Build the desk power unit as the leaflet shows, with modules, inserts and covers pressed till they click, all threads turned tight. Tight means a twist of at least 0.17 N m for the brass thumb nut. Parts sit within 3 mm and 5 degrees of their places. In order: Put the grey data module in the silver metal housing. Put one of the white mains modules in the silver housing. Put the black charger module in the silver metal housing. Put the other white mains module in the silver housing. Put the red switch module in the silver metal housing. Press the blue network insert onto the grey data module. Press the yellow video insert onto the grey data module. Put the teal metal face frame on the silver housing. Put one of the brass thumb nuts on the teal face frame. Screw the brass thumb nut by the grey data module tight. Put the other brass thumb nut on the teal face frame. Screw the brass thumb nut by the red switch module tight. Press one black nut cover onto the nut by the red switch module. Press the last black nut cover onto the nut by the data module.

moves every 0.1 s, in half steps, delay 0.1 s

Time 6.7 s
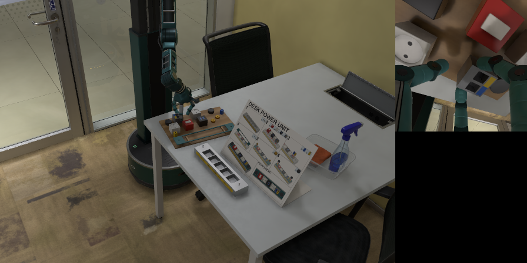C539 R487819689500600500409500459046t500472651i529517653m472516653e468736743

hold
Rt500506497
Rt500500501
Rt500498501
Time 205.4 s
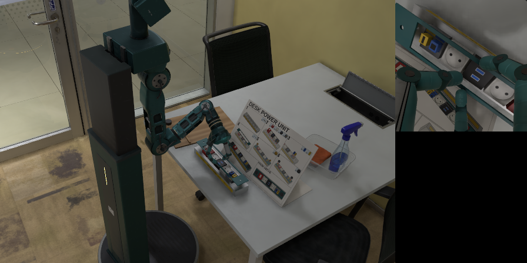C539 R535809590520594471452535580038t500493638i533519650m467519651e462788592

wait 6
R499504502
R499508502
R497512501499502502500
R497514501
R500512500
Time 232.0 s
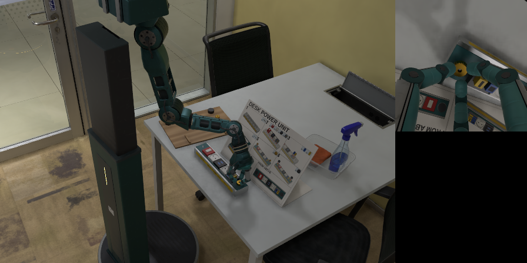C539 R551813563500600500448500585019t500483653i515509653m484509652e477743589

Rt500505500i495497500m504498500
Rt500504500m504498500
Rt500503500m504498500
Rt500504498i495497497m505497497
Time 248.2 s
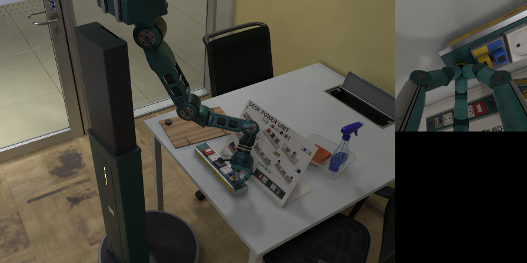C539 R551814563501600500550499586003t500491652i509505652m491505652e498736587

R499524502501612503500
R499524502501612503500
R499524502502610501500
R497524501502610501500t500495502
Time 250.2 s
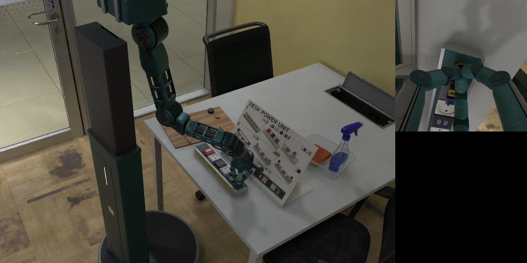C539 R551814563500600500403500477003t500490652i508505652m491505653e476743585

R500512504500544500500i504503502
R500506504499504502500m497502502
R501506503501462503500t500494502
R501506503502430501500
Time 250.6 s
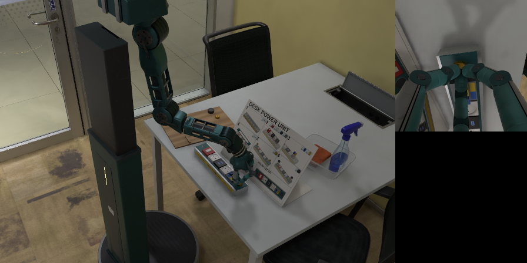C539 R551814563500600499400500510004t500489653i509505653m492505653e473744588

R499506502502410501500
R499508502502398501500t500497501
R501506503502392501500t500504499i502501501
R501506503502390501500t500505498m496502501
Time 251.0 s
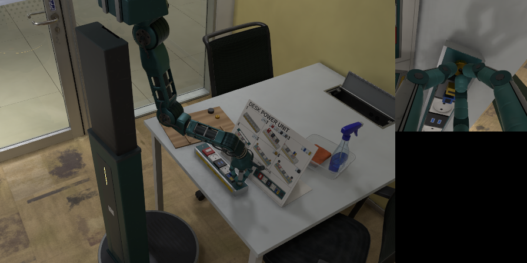C539 R551814563500600499413499451008t500484655i510506653m492505653e478742583

R501506503502390501500
R499506502504390501500t500502499
R499506502503392503500i501501501
R499506502501390503500
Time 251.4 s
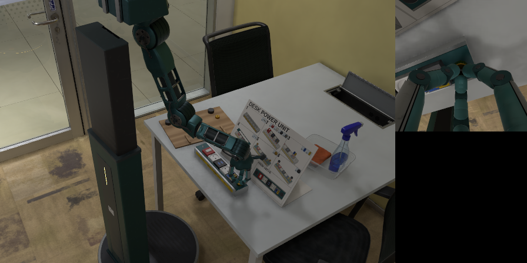C539 R551814563501600499474499403006t500489653i510506653m491505652e490738576

R499506502501390503500t500502499
R499506502500392504500i501501501
R499506504500422504500
R497506503501464503500
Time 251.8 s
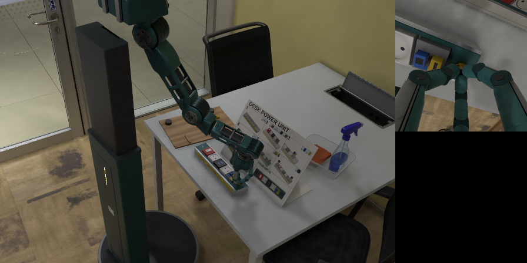C539 R551814563501600499550499414006t500488653i509505653m490506652e504730573

Rt500503499m498501502
hold
hold
R497506501499470502500m499501501
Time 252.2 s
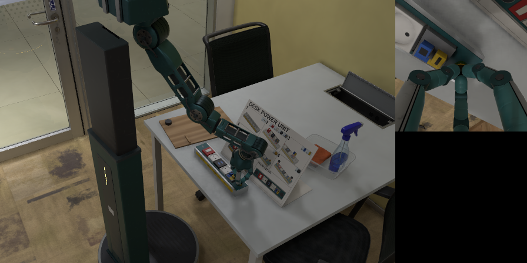C539 R551814563501600500564499423005t500489653i509505653m490506653e506729573

R497506501499426502500t500503498
R499506502499400502500i501500500
R499506502499392502500
R499506502499390502500t500504498
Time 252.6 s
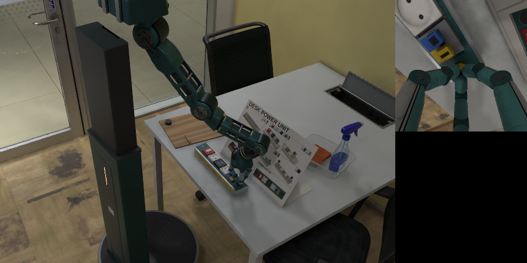C539 R551814563501600500590499457005t500489653i509505653m490506653e511726575

R499506502499390502500
R499506502499390502500
R499506502500392500500m499500501
R499506504498392499500t500499501i500500501
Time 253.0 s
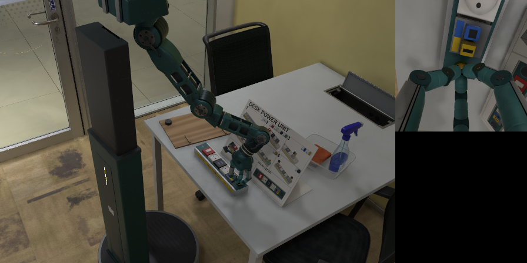C539 R551814563501600500594499535003t500492651i510506652m491505652e508729582

R497506503498390499500t500498501
R497506501497390501500t500498501i500500501
R497506501497392501500
R498506499498392499500
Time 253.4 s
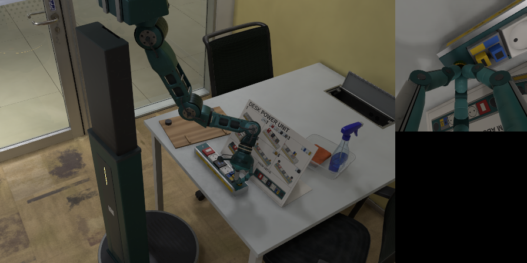C539 R551814563500600501540499591003t500490652i509505652m492505652e496737587

R498506499501390498500
R498506499500392500500
R497506501498392499500
R497506501499398497500i502501501m497502502
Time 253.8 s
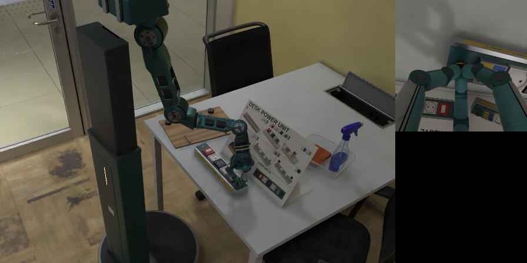C539 R551814563499600501463499593002t500490652i508505652m492505652e481742589

R497506501501406498500
R498510499501422498500t500499501
R498518499501456498500
R500524500502494501500
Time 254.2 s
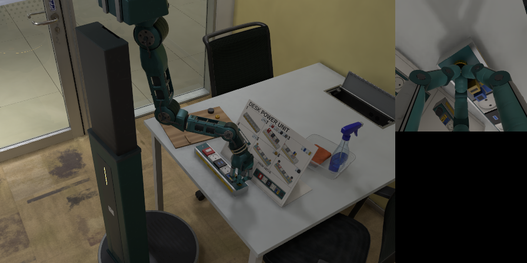C539 R551814563500600500413500549002t500490652i508505652m492505652e473743589

R500526500502538501500
R500526500501570503500i503501501m496502502
R499526502501590503500t500498501
R497526501501602503500
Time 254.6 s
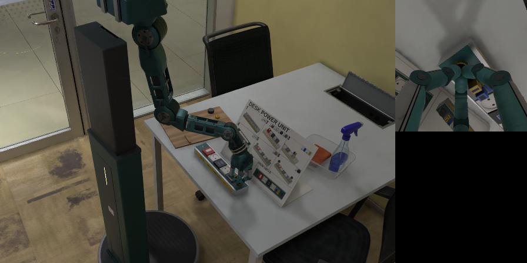C539 R551814563501600500424501565002t500491652i508505652m492505652e475743589

R497524501502610501500t500497501
R497524501502612501500
R497524501501612503500t500497502i503502502
R497524501501612503500m495503503
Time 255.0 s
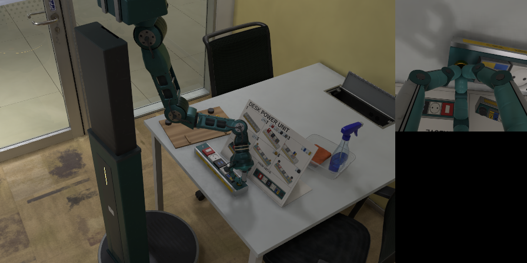C539 R551814563502600500489500599002t500491651i509505651m492505652e485741589

R497524501501612503500i503502503
R497524501503612503500t500496502
R497524503503612503500t500496503
R497524503501610503500
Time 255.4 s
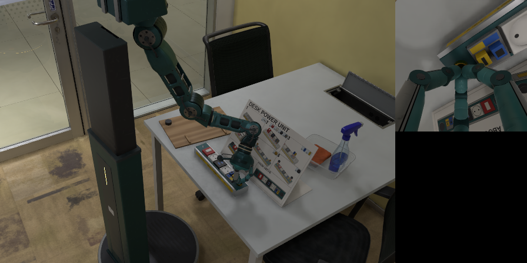C539 R551814563501600500563499577002t500491652i508505652m492505652e501734586

R497524503502610501500
R497526503502612501500t500495503m495503504
R497526503502612501500i504502503
R497526503502612501500
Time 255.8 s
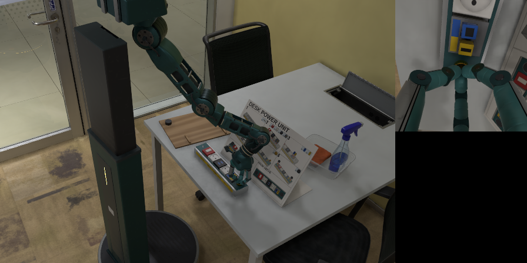C539 R551814563501600499600499509002t500491652i508505652m492505652e513725579

R497526503502612501500m494503503
R499526504502612501500t500494503
R499526504501612498500
R499526504501610498500
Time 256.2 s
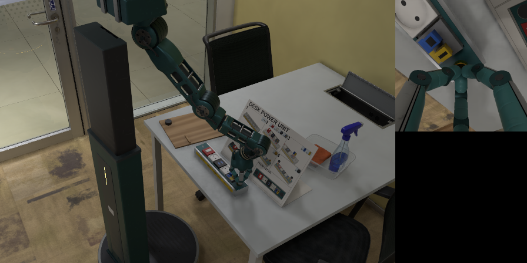C539 R551814563500600499576500435002t500491652i508505652m492505652e512725572

R499526504500612500500i505503504m494504504
R500526504502612501500
R500526504502612501500t500493504m493504504
R499526504500610500500
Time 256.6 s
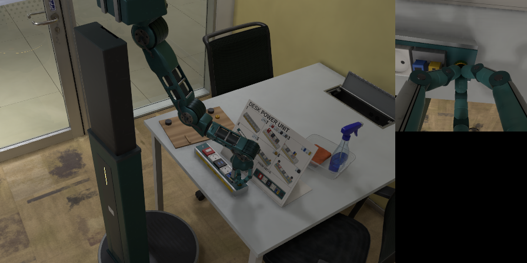C539 R551814563500600499507499400002t500491652i508504652m491505652e498734573

R499526504500610500500
R499528504502612501500t500493503i507504503
R499528504502612501500
R499528504501610503500
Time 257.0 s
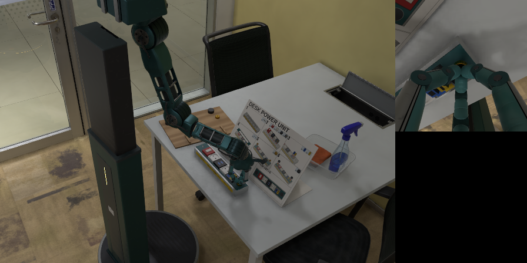C539 R551814563500600500433500426002t500491653i508504653m491505653e483741580

R499528502501604503500t500492503i507504503
R499528504499594502500
R499526504500582500500i508504503
R499516502500552500500
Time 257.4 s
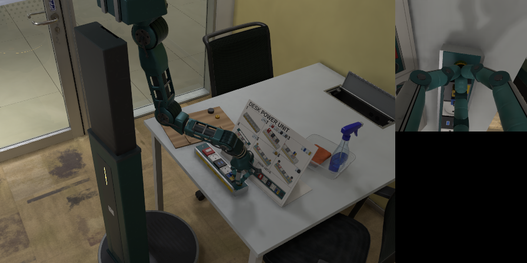C539 R551814563500600500400500490002t500490652i508504652m491505652e475743586

R499510502502514501500
R499508502501470503500i507504503
R499508502501434503500t500493503
R499508502499412502500t500501500
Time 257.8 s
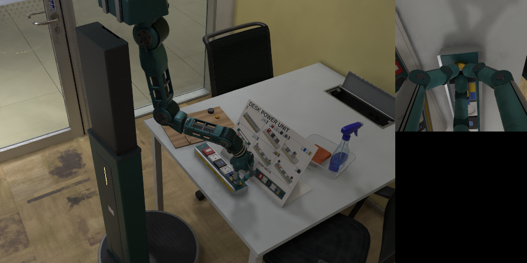C539 R551814563500600500400500503008t500485654i510506653m491505653e473744587

R497510501500398500500t500506498
R497510501502388501500t500506497i504502502
R499510502504386501500t500504498
R499510502503386503500i503502502
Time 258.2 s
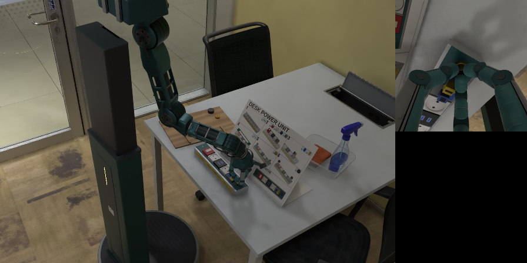C539 R551814563500600498423499437007t500488653i511506653m491505653e480742582

R499510502501386503500
R499508502502406501500i502501502m494504503
R499508502504450501500
hold
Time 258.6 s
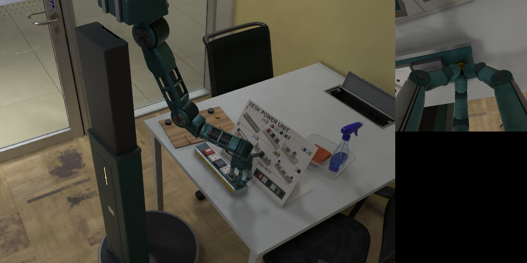C539 R551814563501600499489499401006t500489653i511506653m491505653e493736575

R497510503501498503500i502501501m495503502
hold
R497510501501480503500
R497510501501436503500i501501501
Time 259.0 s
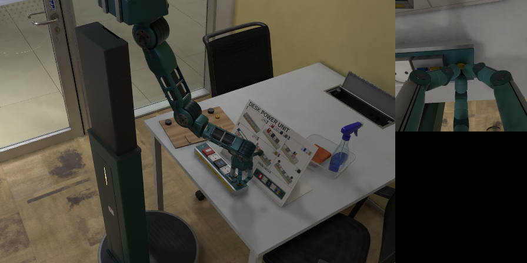C539 R551814563501600499496499400006t500489653i510506653m490506653e494736575

R497510501499402502500
R497510501499388502500i501500501m496502502
R497510501499386504500
R497510501499386504500i500500501
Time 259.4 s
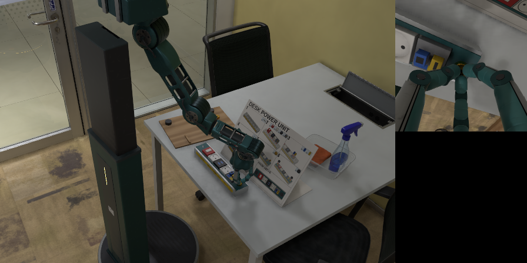C539 R551814563502600499554499416006t500490653i510506653m490506653e505730573

R497510501499386504500
R497510501499386502500m497502502
R497510501499386502500
R497510501499386502500
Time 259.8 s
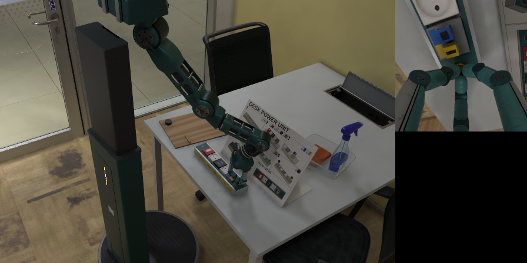C539 R551814563501600500599499483006t500489653i509505653m490506653e512726577

R497510501497386501500t500501500m498501502
R498510499497386501500i500500501
R500510500497386501500i499500500m498501501
R499510502497386501500
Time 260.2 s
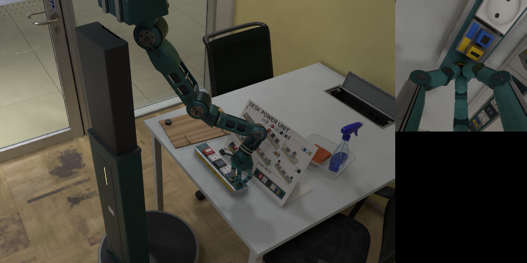C539 R551814563501600501579499561005t500490653i510505653m490506653e504732584

R497510501498386499500
R498510499498386499500t500499500
R498514499498406499500
R498522499498450499500m498501501
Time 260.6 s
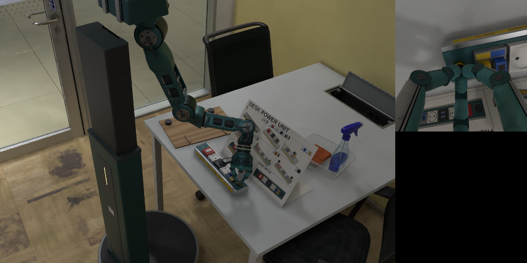C539 R551814563500600501508499600004t500490652i509505653m491505653e489740588

R500528500501506498500
R500528500501564498500
R500528500502600501500
R500528500501614503500i500500501
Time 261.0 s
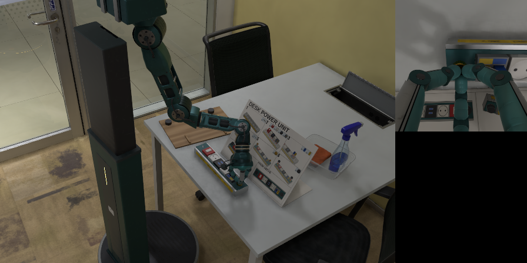C539 R551814563501600500505500600004t500490652i509505652m491505652e489739588

R500528500501616503500
R498528499501616503500
R498528499501618503500
R498528499501618503500m499501502
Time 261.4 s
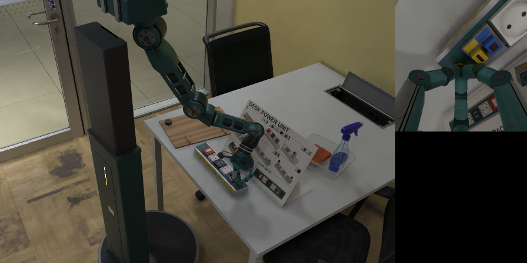C539 R551814563501600500576499565004t500490652i509505652m491505652e505732585

R496528499502616501500
R496528500500616500500t500498502
R496528500499616502500
R495528502501616503500
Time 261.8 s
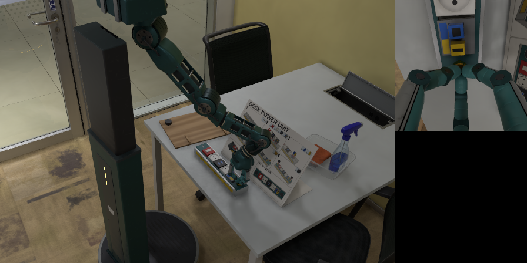C539 R551814563501600499599499487004t500490652i509505652m491505652e514724577

R495528502502618501500
R495528502500618500500t500498502m499501502
R494528504500616500500
R494528504500616500500i501501501
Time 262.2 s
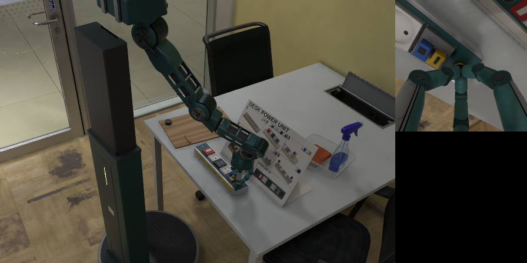C539 R551814563500600499557499418004t500490652i509505652m491505652e508728572

R496528505502616501500t500498502m499501502
R496530505502616501500i501501501
R496530505502616501500
R498530506500616500500t500497502
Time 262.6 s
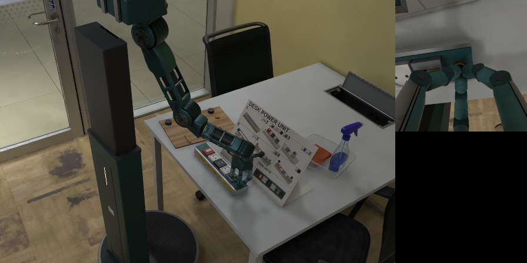C539 R551814563500600499478499403003t500491652i509505652m491505653e493737575

R498530506500616500500
R498530506500616500500
R498530506502610501500t500496502i502501501m500500502
R498530506502598501500
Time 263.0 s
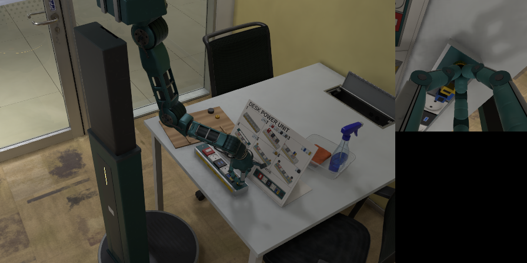C539 R551814563500600499413500451003t500491652i508505652m491505653e479742583

R500530504501590503500
R500522504499562502500
R500514504500528500500
R503510503t500496502
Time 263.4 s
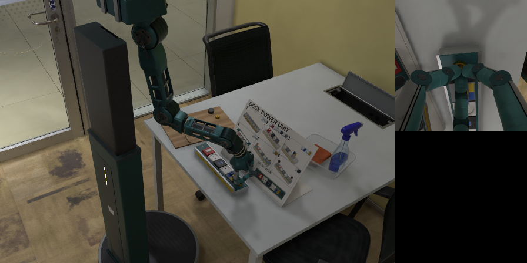C539 R550814563500600500400500510003t500490653i509505653m491505653e473743587

hold
Rt500496501
Rm498501501
hold
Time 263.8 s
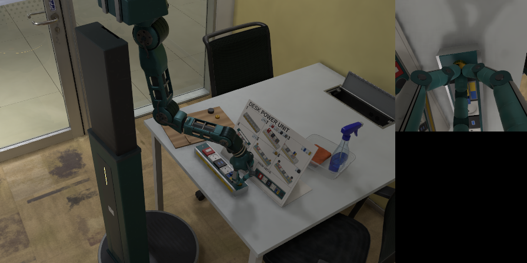C539 R550814563500600500401500513003t500490653i509505653m492505653e473744588

Rm497502501
R506510502t500497501
R506510500500478500500t500493501i505503501m493504501
R506510502502442501500t500492501i505503500m492505501
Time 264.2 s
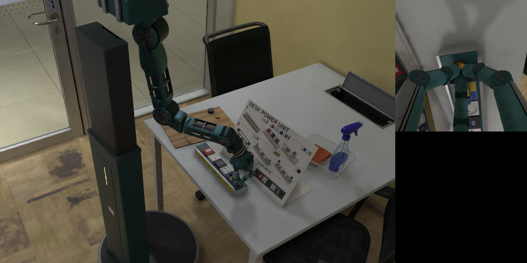C539 R551814563500600500401500511004t500489653i510505653m492505653e473743588

R504510501502418501500i506503501m492505501
R502508501502408501500t500500499m492505502
R500506500502404501500t500504499i505503502
R499506502502404501500i506503502m493504503
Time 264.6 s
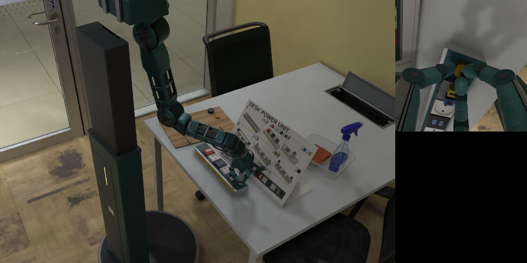C539 R551814563500600499412499453012t500482653i511506651m488507651e477743584

R499506502502404501500i506503503
R497506501502404501500
R498506499502424501500t500493500i512507503m487508503
R498506499503462503500t500491500i515509502m484509503
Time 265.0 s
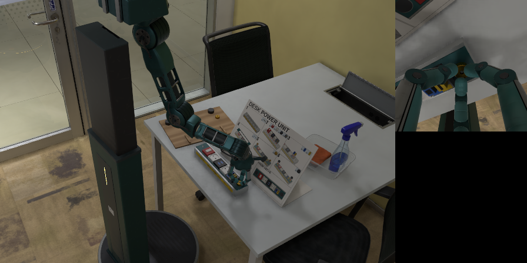C539 R551814563501600499461499408012t500485653i512507651m488507651e487739578

Ri515509502m483510503
R497504501501498503500i502501499
R500498500i496498499m502499500
Rm507496499
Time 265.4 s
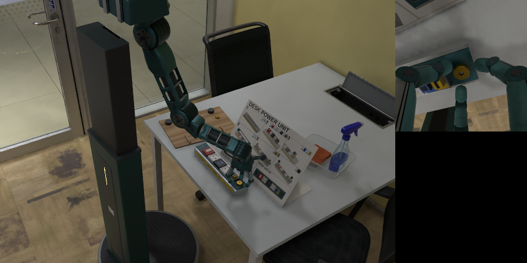C539 R551815563500600500470500404040t500477653i525514653m471516654e491738576

hold
Ri498499500m504497499
R500506500
R500514500
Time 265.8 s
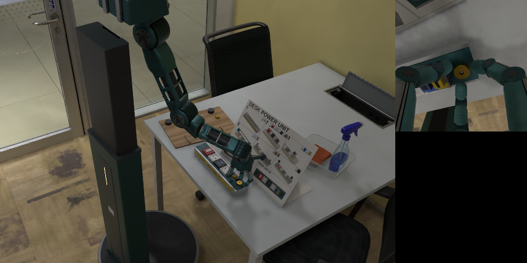C539 R551815563500600500470500404031t500477653i521512653m479512653e491738576

R500518500
R500516500
R500512500
hold
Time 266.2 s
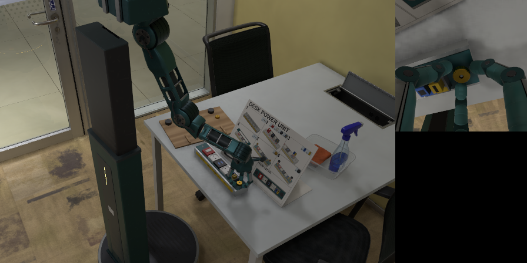C539 R551817563500600500470500405030t500477652i520511652m479512652e492737575

Rt500505500i496498500m504498500
hold
Rt500505500i496498500
Rt500505500i496498500m505497500
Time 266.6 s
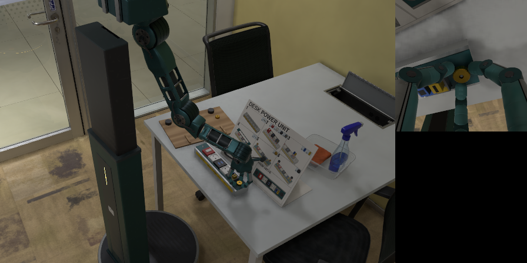C539 R551817563500600500470500405025t500481652i517510652m479512652e492737575

Rt500505500i496498500
Rt500499500i501500500
Rm506497500
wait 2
Rm506497500
hold
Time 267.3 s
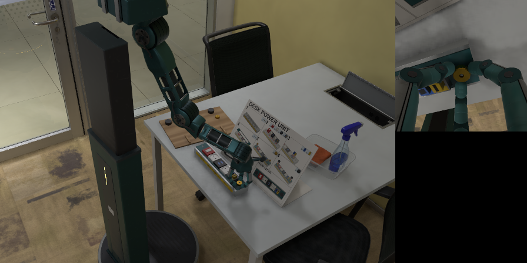C539 R551817563499600500470500405024t500481653i518510653m482511653e492737575

Rm506497499
Rt500501500m506496499
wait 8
Rt500507497i492495496m509495495
Rt500519490i477487486m524486485
Rt500528483i466480474m536479472
Rt500530481i464479470m537478469
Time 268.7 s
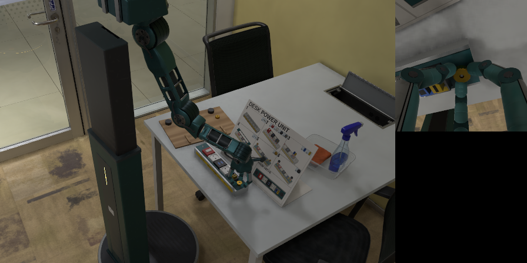C539 R551818563499600500470500404018t500483651i516509651m485509652e492737575

R502510501i465480471
R502510501500506500500
R502510501500518500500m536479470
R502510501498526499500
